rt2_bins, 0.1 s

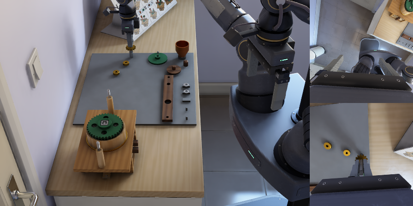R 398 -681 83, -1 0 -100, -30 -96 0, 12. L 268 218 493, 0 0 -100, 0 -100 0, 110. Base. Camera 653 864 1070, -17 -74 -65, -97 25 -4

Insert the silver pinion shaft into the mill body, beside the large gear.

0 128 128 136 128 128 128 255 128 128 128 128 128 128 0 128 128 128
